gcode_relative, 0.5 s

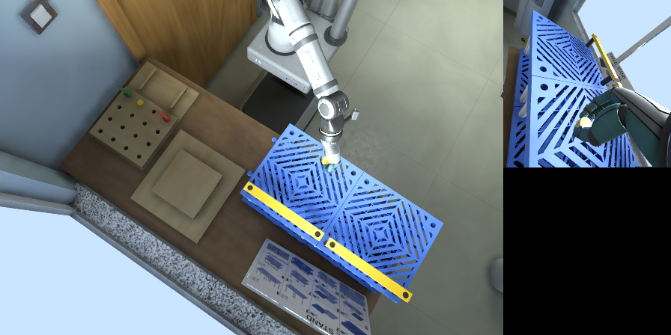R 423 386 280, 0 -1 -100, 76 66 -1, 16, tips 13 25 104, 17 52 104, 3 56 105. Base. Camera 760 329 1264, -18 -13 -98, -56 83 -1

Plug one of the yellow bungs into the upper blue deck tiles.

G91 G1 X-22.2 Y108.9 Z-5.4 A0.0 B-0.1 C6.0 S0.6
M100 (thumb) -1.2 -0.2 0.0
